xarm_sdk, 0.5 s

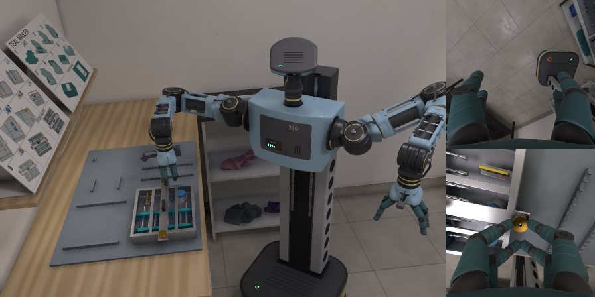R 353 -356 67, 0 0 -100, -64 -77 0, 19, tips 19 -18 130, 19 17 131, -19 5 127, -19 -6 127. L 252 440 110, 0 0 -100, 0 -100 0, 112, tips 19 66 131, 19 -66 131, -19 -66 131, -19 66 131. Base. Camera 1334 570 980, -71 -49 -51, -53 84 -6
right.set_servo_cartesian([353.0, -355.7, 67.2, 179.9, 0.1, -39.9])
right.set_gripper_position(145)
right.move_thumb(19.0, -18.1, 130.4)
right.move_index(18.6, 17.1, 130.7)
right.move_middle(-18.6, 5.3, 126.5)
right.move_ring(-18.6, -6.1, 126.8)
left.set_servo_cartesian([251.9, 440.4, 110.5, 180.0, 0.1, 0.1])
left.set_gripper_position(850)
left.move_thumb(18.6, 66.1, 131.0)
left.move_index(18.6, -66.1, 131.0)
left.move_middle(-18.6, -66.1, 131.0)
left.move_ring(-18.6, 66.1, 131.0)
base.move(0.0, 0.0, 0.0)

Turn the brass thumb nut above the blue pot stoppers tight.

right.set_servo_cartesian([349.9, -372.0, 69.5, 180.0, -0.1, 14.7])
right.set_gripper_position(220)
right.move_thumb(19.1, -23.0, 130.7)
right.move_index(18.6, 22.2, 130.9)
right.move_middle(-18.6, 10.2, 127.0)
right.move_ring(-18.6, -11.0, 127.3)
left.set_servo_cartesian([251.9, 440.4, 110.5, 179.9, 0.1, 0.1])
